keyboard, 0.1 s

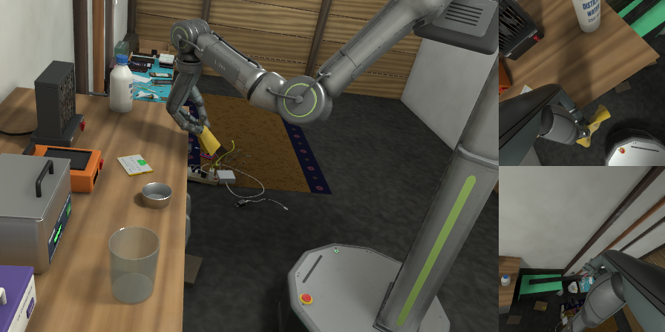R 52 -391 1465, 0 100 0, -87 0 50, 114, tips 18 -13 147, 25 124 148, 5 125 149, -15 125 145, -33 123 122. L -45 507 1068, 64 76 8, 76 -64 9, 0, tips 17 -46 149, 23 -62 150, 5 -58 150, -15 -57 144, -32 -60 130. Camera 1365, 8 50 86, 99 -17 0

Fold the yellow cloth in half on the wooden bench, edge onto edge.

L> a10 f4 s2
